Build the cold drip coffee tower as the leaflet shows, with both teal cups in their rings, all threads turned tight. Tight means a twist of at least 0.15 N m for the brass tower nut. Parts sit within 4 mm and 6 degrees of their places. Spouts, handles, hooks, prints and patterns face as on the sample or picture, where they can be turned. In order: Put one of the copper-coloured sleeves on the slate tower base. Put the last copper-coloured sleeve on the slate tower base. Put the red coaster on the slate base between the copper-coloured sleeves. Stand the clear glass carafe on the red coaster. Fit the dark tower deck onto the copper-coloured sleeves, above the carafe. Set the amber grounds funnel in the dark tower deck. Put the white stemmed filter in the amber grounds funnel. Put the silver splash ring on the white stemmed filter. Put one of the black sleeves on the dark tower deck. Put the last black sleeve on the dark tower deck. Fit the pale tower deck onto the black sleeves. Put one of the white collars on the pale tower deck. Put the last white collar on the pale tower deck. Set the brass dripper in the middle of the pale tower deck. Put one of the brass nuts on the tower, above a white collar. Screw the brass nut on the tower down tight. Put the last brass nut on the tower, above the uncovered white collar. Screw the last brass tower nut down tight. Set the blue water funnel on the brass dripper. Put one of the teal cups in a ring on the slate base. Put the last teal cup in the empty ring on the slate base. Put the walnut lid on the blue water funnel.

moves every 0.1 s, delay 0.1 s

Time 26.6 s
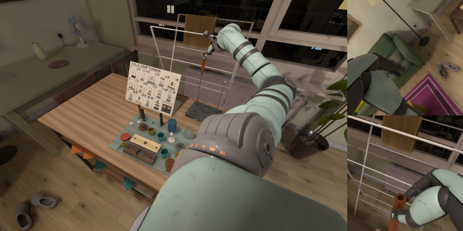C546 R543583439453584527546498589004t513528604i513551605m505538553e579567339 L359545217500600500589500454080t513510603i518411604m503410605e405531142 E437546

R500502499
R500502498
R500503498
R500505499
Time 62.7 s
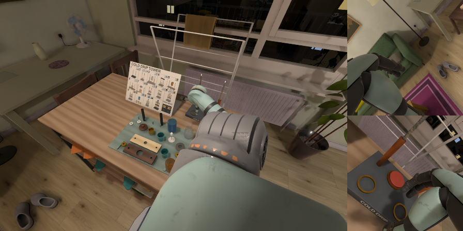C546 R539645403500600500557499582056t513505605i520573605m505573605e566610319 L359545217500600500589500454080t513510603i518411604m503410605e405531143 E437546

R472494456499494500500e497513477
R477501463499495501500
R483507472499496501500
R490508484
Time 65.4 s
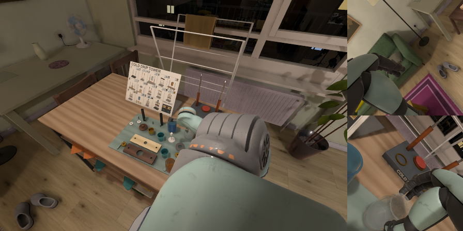C546 R523654378500600500547500588045t513509605i520566605m505567605e567615306 L359545217500600500589500454080t513510603i518411604m503410605e405531143 E437546

Rt500504500i500496500m500495500
Rt500504500i500496500m500495500
Rt500499500i500501500m500495500
Rt500502500i499500500m500499500
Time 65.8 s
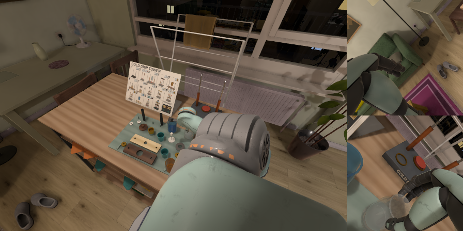C546 R523654378500600500547500588037t513513605i520562605m505562605e567615306 L359545217500600500589500454080t513510603i518411604m503410605e405531143 E437546

Rt500507499i499498500m500499499
Rt501510499i500496500m500498499
Rt500505499i500498500m500499499
Rt500505499i500497499m500497499
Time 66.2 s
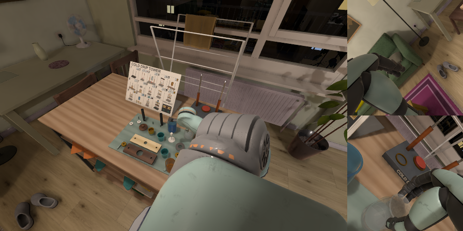C546 R523654378500600500547500588035t513514605i520561605m505561605e567615306 L359545217500600500589500454080t513510603i518411604m503410605e405531143 E437546

Rt500506499
Rt500507499
Rt501509499i499496499m500496499
hold
Rm500495499
Ri500495500
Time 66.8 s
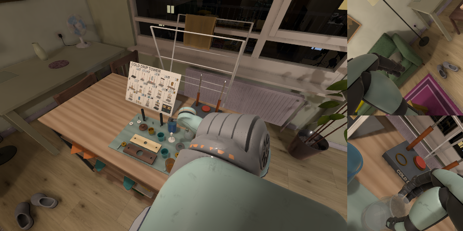C546 R523654378500600500547500588034t513514604i520561605m505561605e567615306 L359545217500600500589500454080t513510603i518411604m503410605e405531143 E437546

R501498500
Rt500509499
Rt500510499
R500499500
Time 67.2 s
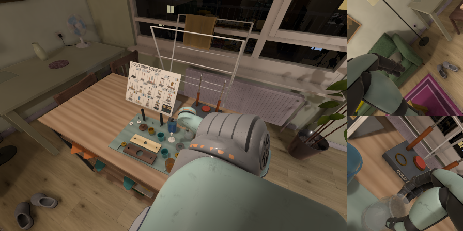C546 R523654378500600500547500588034t513514604i520561605m506561605e567615306 L359545217500600500589500454080t513510603i518411604m503410605e405531143 E437546

R501498500i499495499
R502491502501499500500
R505483507
R513478520500497500500t501511499m500495499
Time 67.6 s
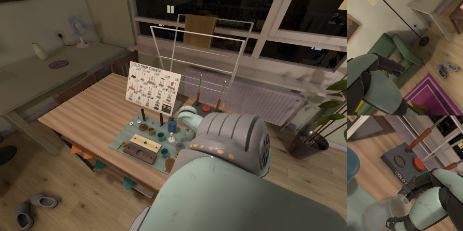C546 R524652379500600500546499589034t513514605i520560605m506561605e567615306 L359545217500600500589500454080t513510603i518411604m503410605e405531143 E437546

R520476532500495500500t501511498
R525479539500494500500e516477524
R528484543501494500500e515474524
R529487544501494500500e512476523
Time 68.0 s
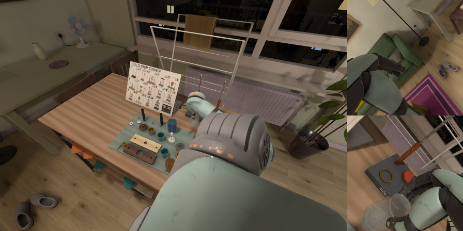C546 R533643393500600500539500592034t513515604i520561605m506561605e572608314 L359545217500600500589500454080t513510603i518411604m503410605e405531143 E437546

R528489544501494500500e508478522
R528492544501494500500
R529494544501494500500
R528499543502494500500
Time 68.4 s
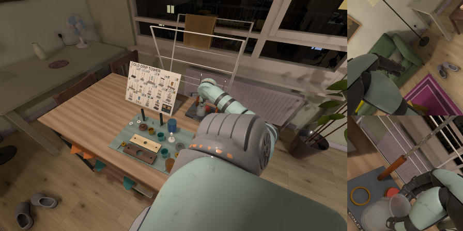C546 R546640413500600500531500595034t513515604i520561605m506561605e575598324 L359545217500600500589500454080t513510603i518411604m503410605e405531142 E437546

R527502541502494500500
R522506533501495500500
R516510523501497500500
R509509512
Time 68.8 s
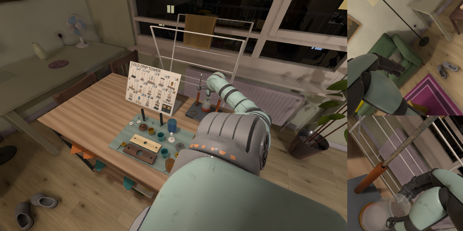C546 R556642429499600501523499597034t513515604i520561605m506561606e571592334 L359545217500600500589500454080t513510603i518411604m503410605e405531142 E437546

R503506503501499499500
R500502499
hold
hold
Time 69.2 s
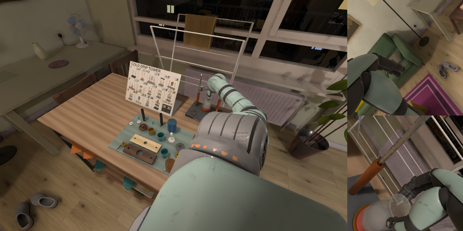C546 R558645432500600502522498598034t513515604i520561605m506561606e569592336 L359545217500600500589500454080t513510603i518411604m503410605e405531142 E437546

hold
hold
hold
R501499499
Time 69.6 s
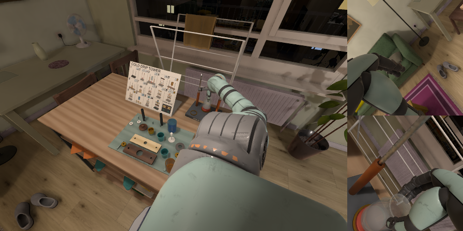C546 R558645431500600502522498598034t513515604i520561605m506561606e569593336 L359545217500600500589500454080t513510603i518411604m503410605e405531142 E437546

R501500498
R500500498
R500501498
R500502499
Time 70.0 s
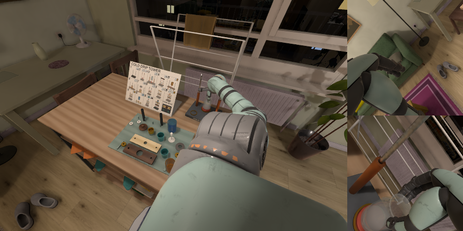C546 R558646431500600502522498598034t513515604i520561605m506561606e569593336 L359545217500600500589500454080t513510603i518411604m503410605e405531142 E437546

R500501499
R500500499
hold
hold
Rt501505499i500497499m500497499
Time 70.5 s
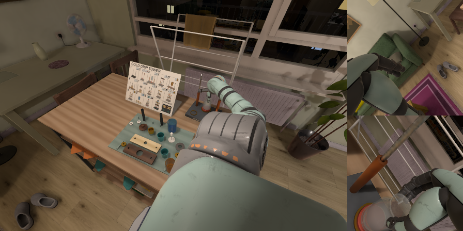C546 R558647431500600502522498598034t513514604i520561605m506561605e568593336 L359545217500600500589500454080t513510603i518411604m503410605e405531142 E437546

Rt500499500i500499500m500499500
Ri500501500m500501500
Rt500499500i500502500m500502500
Rt500498500i500503500m500503500
Rt500497500i500503500m500503500
Rt500493500i500509500m500509500
Ri500509500m500510500
Rm500507500
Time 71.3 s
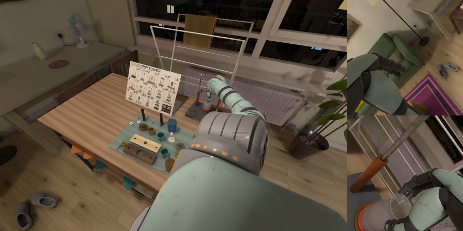C546 R558647431500600502522498598044t513510604i520566605m506566606e568593336 L359545217500600500589500454080t513510603i518411604m503410605e405531142 E437546

hold
hold
hold
R500493499
R500485499
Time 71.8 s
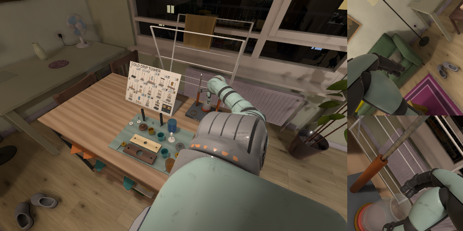C546 R558647431500600502522498598055t513505604i520573605m506573606e568593336 L359545217500600500589500454080t513510603i518411604m503410605e405531142 E437546

R496478495500496500500
R489474489500490501500
R483477484500485501500t500496500i500504500m500504500
R480485481500483501500
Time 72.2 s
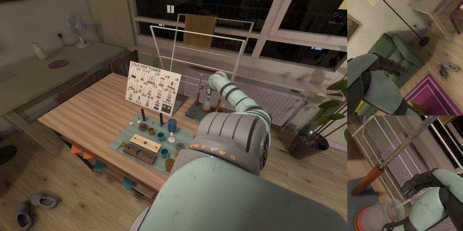C546 R556639429499600502515498599055t513505604i520573605m506573606e572591334 L359545217500600500589500454080t513510603i518411604m503410605e405531142 E437546

R478491480500482502500
R478495481500481502500
R478497481499481502500
R478498481499481502500
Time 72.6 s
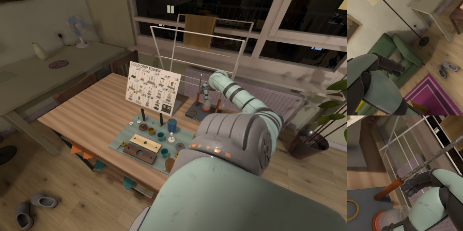C546 R546635422497600502488498599062t513502604i520576605m506577606e578589329 L359545217500600500589500454080t513510603i518411604m503410605e405531143 E437546

R478499481499481502500
R478499481499481501500
R478500481499482501500
R478501481499482502500
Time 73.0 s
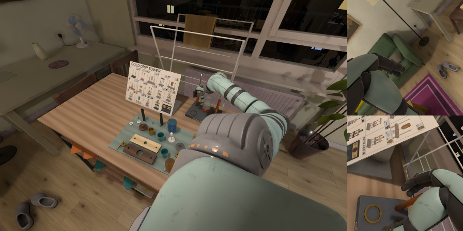C546 R536635413496600500460499592063t513502604i520576605m506577606e580588327 L359545217500600500589500454080t513510603i518411604m503410605e405531142 E437546

R477501481498481502500
R478501481498481501500
R478501481499481501500
R478502481499482502500
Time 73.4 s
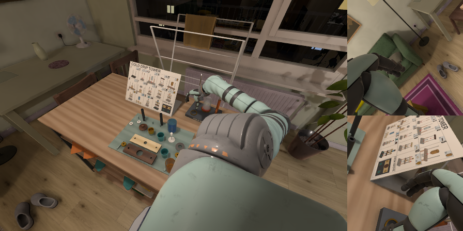C546 R526636405495600496436499577063t513502604i520576605m506577606e580588327 L359545217500600500589500454080t513510603i518411604m503410605e405531142 E437546

R478503481498482502500
R478503482498481501500
R478502482498481501500
R478502481498482501500
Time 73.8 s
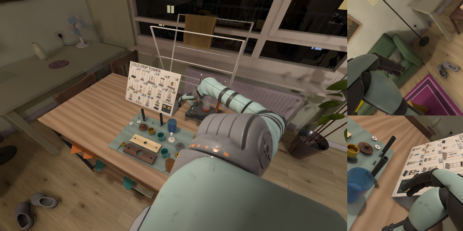C546 R517638397494600493417499556063t513502604i520576605m506577606e578590328 L359545217500600500589500454080t513510603i518411604m503410605e405531143 E437546

R478503481498482500500
R478504481498482500500
R478504481498482501500
R478504482498482501500
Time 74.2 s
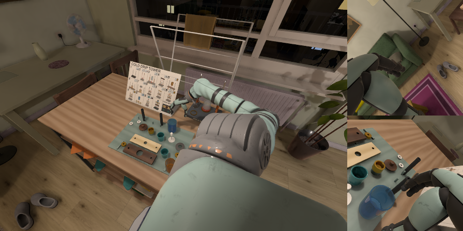C546 R507640389497599489405500531063t513502604i520576605m506577606e575591331 L359545217500600500589500454080t513510603i518411604m503410605e405531142 E437546

R478504482498482500500e485507509
R478504481498481500500
R478504481498481500500
R478505481498482500500
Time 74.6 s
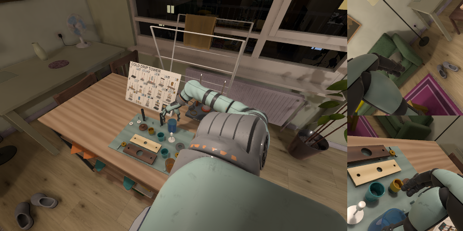C546 R497643381500599486400500503063t513502604i520576605m506577606e569594335 L359545217500600500589500454080t513510603i518411604m503410605e405531142 E437546

R478505481498482500500
R478505481498482500500
R478505481498482500500
R478506481499482500500
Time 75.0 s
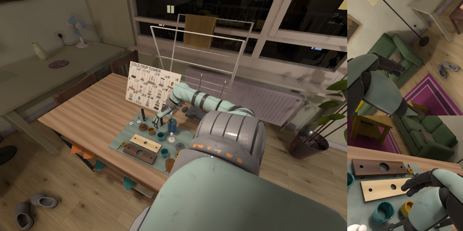C546 R487646373504599484403500475063t513502604i520576605m506577606e561595340 L359545217500600500589500454080t513510603i518411604m503410605e405531142 E437546

R478506481499482499500
R478506481498481499500
R477506481498481500500
R477507481499482500500
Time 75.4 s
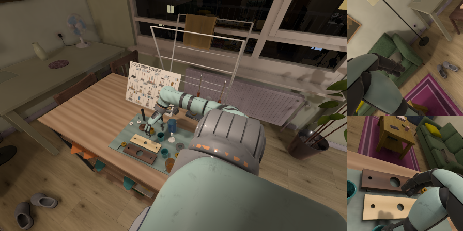C546 R477649365510598484414501449063t513502604i520576605m506577606e550598345 L359545217500600500589500454080t513510603i518411604m503410605e405531142 E437546

R478508480499482499500
R479508480499482499500
R479509481499482499500
R478510481499482499500
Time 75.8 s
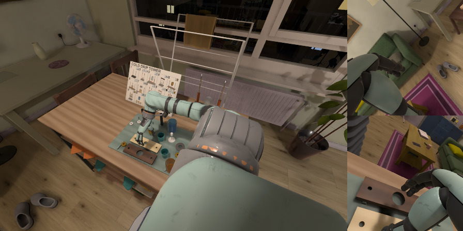C546 R467653356516598485432500427063t513502604i520576605m506577606e537601347 L359545217500600500589500454080t513510603i518411604m503410605e406531142 E437546

R479511481499483499500
R482512483499485499500
R488511488500489499500
R494507493500494500500
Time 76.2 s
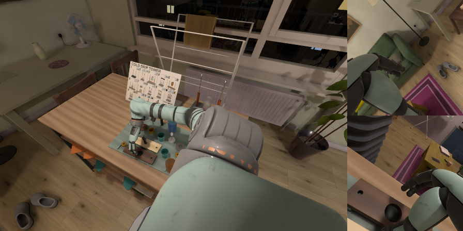C546 R458659349521597488453500412063t513502604i520576605m506577606e522604347 L359545217500600500589500454080t513510603i518411604m503410605e406531142 E437546

R498503497
hold
hold
R501499500
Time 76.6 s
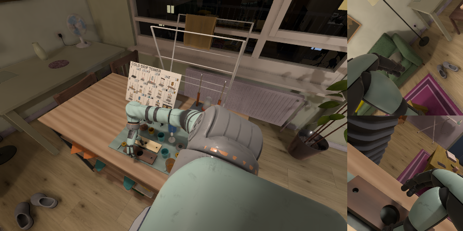C546 R456661347522597489458500409063t513502604i520576605m506577606e519605346 L360545216500600500589500454080t513510603i518411604m503410605e406531142 E437546

hold
R501502500e497504496
R502508500
R502512500501500500500
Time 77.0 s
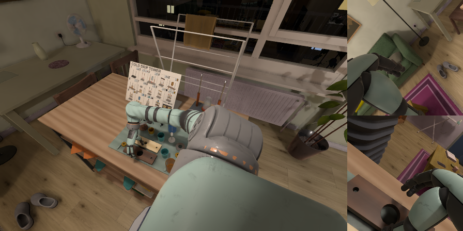C546 R456662347522597489458500409063t513502604i520576605m506577606e518605345 L359545217500600500589500454080t513510603i518411604m503410605e406531142 E437546

R502514500
R501512500
R501507500
R501502500
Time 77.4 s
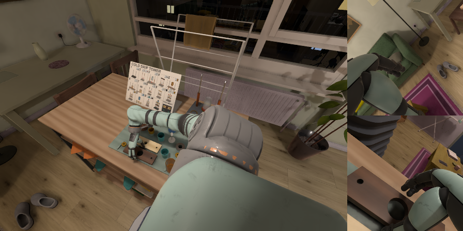C546 R457668348522597490458500409063t513502604i520576605m506577606e516608343 L359545216500600500589500454080t513510603i518411604m503410605e406531142 E437546

hold
hold
R501499499t500504500i500498500m500497500
Rt500506500i500495500m500495500
Rt500506500
